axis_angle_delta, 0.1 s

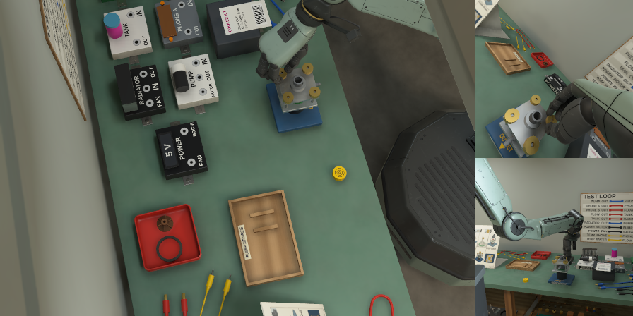R 543 -391 134, 0 0 -100, 100 -1 0, 13, tips 19 40 148, 31 71 150, 8 72 149, -14 51 67. Base. Camera 1047 186 1591, -20 -29 -94, -84 54 1

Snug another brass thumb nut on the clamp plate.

position: 0.1 -0.1 0.0; rotation: 0.00 0.00 -1.00 8.0; gripper: 0.0; thumb: 0.5 3.5 -1.5; index: -0.4 -1.8 -0.7; middle: -0.1 -1.5 -0.7; ring: 0.0 -0.1 0.1
base: 0.0 0.0 0.0
